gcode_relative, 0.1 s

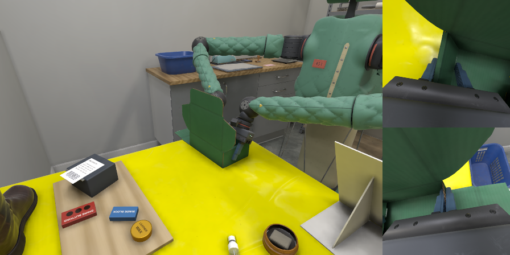R 802 -261 794, 72 -1 -70, -1 -100 0, 2. L 771 -52 785, 47 -1 -88, -2 -100 0, 43. Base. Camera 1334 439 1267, -54 -72 -44, -80 60 -1

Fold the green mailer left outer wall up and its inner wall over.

T1 G91 G1 X0.0 Y0.0 Z0.0 A0.0 B0.0 C0.0 S0.3
T2 G91 G1 X0.5 Y1.4 Z0.9 A0.2 B-0.1 C0.0 S33.1
